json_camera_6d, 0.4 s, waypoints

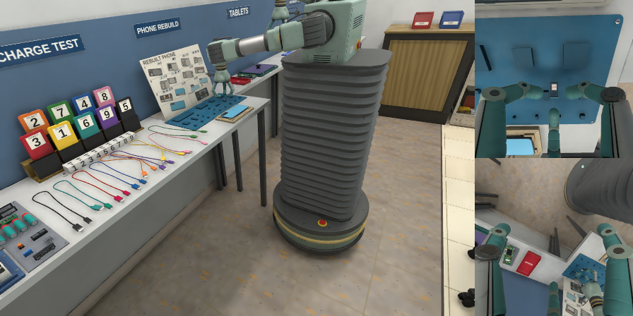R 240 -679 1440, 8 84 54, -54 49 -69, 142, tips 0 -82 147, 71 41 147, -71 41 147. L -75 -348 1448, 8 84 54, 7 -54 84, 37, tips 0 27 133, 23 -13 133, -23 -13 132. Base. Camera 1310, -8 -84 -54
{"right": {"position": [0.240, -0.679, 1.440], "rotation": [0.838, 0.235, -0.493, -0.540, 0.488, -0.685], "gripper": 0.142, "thumb": [0.000, -0.082, 0.147], "index": [0.071, 0.041, 0.147], "middle": [-0.071, 0.041, 0.147]}, "left": {"position": [-0.075, -0.348, 1.448], "rotation": [-0.994, 0.027, 0.103, 0.071, -0.544, 0.836], "gripper": 0.037, "thumb": [0.000, 0.027, 0.133], "index": [0.023, -0.013, 0.133], "middle": [-0.023, -0.013, 0.132]}, "base": [0.000, 0.000, 0.000]}

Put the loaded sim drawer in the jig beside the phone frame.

{"right": {"position": [0.240, -0.679, 1.440], "rotation": [0.838, 0.235, -0.493, -0.540, 0.489, -0.685], "gripper": 0.142, "thumb": [0.000, -0.082, 0.147], "index": [0.071, 0.041, 0.147], "middle": [-0.071, 0.041, 0.147]}, "left": {"position": [-0.075, -0.328, 1.463], "rotation": [-0.994, 0.027, 0.103, 0.072, -0.544, 0.836], "gripper": 0.042, "thumb": [0.000, 0.029, 0.133], "index": [0.025, -0.014, 0.133], "middle": [-0.025, -0.015, 0.132]}, "base": [0.000, 0.000, 0.000]}
